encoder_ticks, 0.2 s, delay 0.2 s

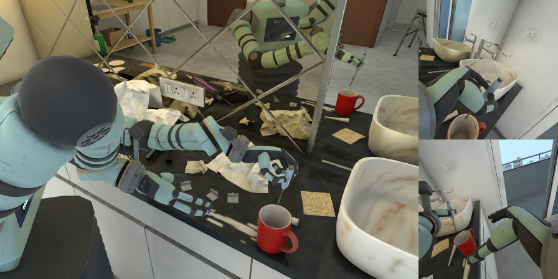R joints 139 39 -117 140 -157 116 4, 444 -105 222, 82 28 -51, 32 -95 -2, 81, tips 13 -10 103, 18 89 104, 3 90 105. L joints 70 12 -36 80 34 -61 123, 646 -124 226, 30 -87 -39, -95 -32 -1, 3, tips 15 -28 90, 15 -48 91, 6 -38 53. Torso joints 235. Camera 383 -553 649, 17 82 -55, 98 -21 -1
3627,2493,716,3641,258,3367,2089,81,13,-10,103,18,89,104,3,90,105,2846,2189,1642,2961,2430,1357,3449,3,15,-28,90,15,-48,91,6,-38,53,235

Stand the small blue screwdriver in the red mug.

3628,2494,717,3642,258,3367,2088,81,13,-10,103,18,89,104,3,90,105,2854,2183,1617,2946,2398,1367,3500,0,16,-33,89,17,-44,89,6,-38,53,234
